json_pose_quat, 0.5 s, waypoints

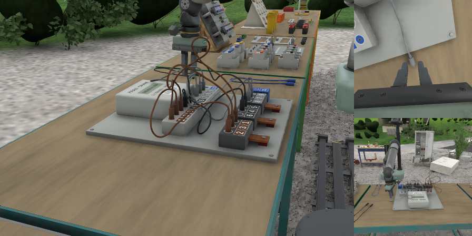R 609 130 868, 1 6 -100, 97 -22 0, 21. Base. Camera 195 1307 1170, 34 -87 -35, -93 -36 -1
{"arm": {"position": [0.609, 0.130, 0.868], "rotation": [0.019, -0.782, -0.623, -0.022], "gripper": 0.021}, "base": [0.000, 0.000, 0.000]}

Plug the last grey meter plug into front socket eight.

{"arm": {"position": [0.603, 0.128, 0.821], "rotation": [-0.079, -0.715, -0.689, 0.082], "gripper": 0.017}}
